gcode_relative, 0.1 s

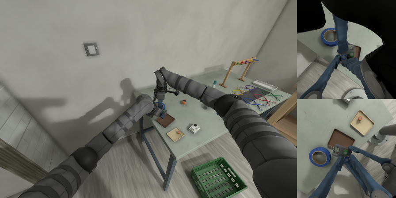R 638 -207 127, 0 0 -100, -93 36 0, 22. L 623 -202 92, 39 -47 -79, -77 -64 0, 43. Camera 105 -18 641, 78 -16 -60, -20 -98 0

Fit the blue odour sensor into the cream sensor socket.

T1 G91 G1 X-4.4 Y-11.2 Z4.2 A1.9 B-0.9 C-0.3 S32.2
T2 G91 G1 X0.0 Y0.0 Z0.0 A0.0 B0.0 C0.0 S33.6
